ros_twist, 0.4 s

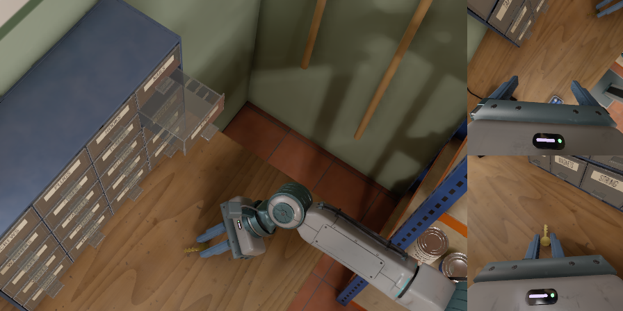R 691 -84 27, 49 57 -66, 76 -65 0, 21. L 721 247 222, 17 -22 -96, -86 -50 -4, 110. Camera 487 203 1238, 20 -36 -91, -82 -58 4

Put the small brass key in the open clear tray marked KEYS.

right_twist: {linear: {x: -0.003, y: -0.026, z: 0.197}, angular: {x: 0.00, y: 0.00, z: -0.27}}
right_gripper: {position: 0.001}
left_twist: {linear: {x: -0.001, y: 0.001, z: 0.000}, angular: {x: 0.00, y: 0.00, z: 0.00}}
left_gripper: {position: 0.110}
